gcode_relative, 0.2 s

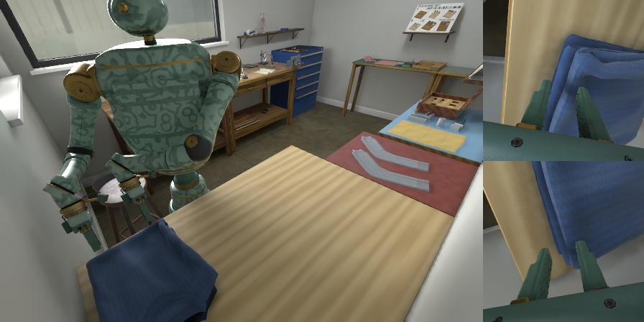R 376 -263 87, 41 27 -87, 74 45 49, 30. L 285 -117 87, 41 26 -87, 74 46 49, 30. Base. Camera 890 161 692, -82 11 -56, 17 98 -5

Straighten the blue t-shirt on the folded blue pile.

T1 G91 G1 X-3.9 Y-1.5 Z13.6 A-1.4 B2.5 C0.4 S30.2
T2 G91 G1 X-3.7 Y-1.4 Z14.0 A-1.4 B2.0 C0.0 S30.2
